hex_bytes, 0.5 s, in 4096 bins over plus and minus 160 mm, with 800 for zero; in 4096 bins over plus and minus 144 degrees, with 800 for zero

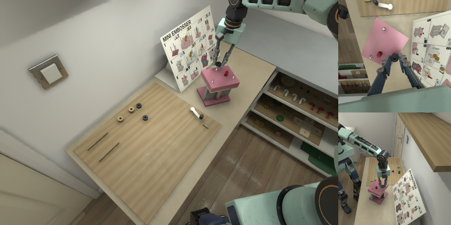R 259 549 660, 0 100 0, -89 0 45, 26. Base. Camera 743, 4 83 56, 100 -4 0

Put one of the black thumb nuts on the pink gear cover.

822804861800800800FFF800800800
